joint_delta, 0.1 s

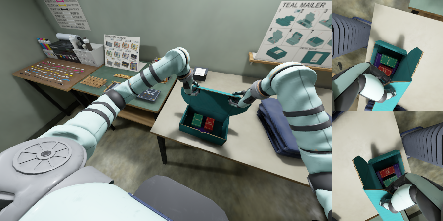R joints 58 28 -23 97 97 -118 -107, 574 -75 1050, 77 46 -44, -53 8 -85, 1, tips 12 32 104, 18 45 105, 1 46 105. L joints 61 40 -33 99 100 -103 -109, 571 93 1049, 78 -45 -44, 53 9 85, 1, tips 11 -31 104, 18 -43 105, 1 -45 105. Torso joints 276. Base. Head 25 45. Camera 115 34 1399, 57 30 -76, 42 -91 -4

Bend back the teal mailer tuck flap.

R500499500500499501500503t500498500i500502499m500502499 L500499500500499501499503t500501500i500497500m499497500 B500500500
